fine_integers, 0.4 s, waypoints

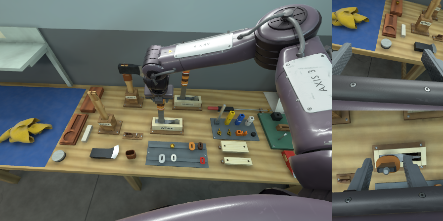R 590 -95 240, 38 -10 -92, -26 -97 0, 47. L 265 542 304, 88 -24 -42, -22 -97 10, 110. Base. Head -13 52. Camera 128 -14 760, 60 -14 -79, -22 -97 0
59029,-9462,23960,30001,-3943,6205,4746,26503,54172,30449,24796,-1893,15611,11000,0,0,0,-2264,9062

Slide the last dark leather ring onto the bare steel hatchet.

54383,-9464,23493,30542,-1357,6319,5446,26464,54134,30474,24795,-1904,15629,11000,-23,4,-1,-2165,9065
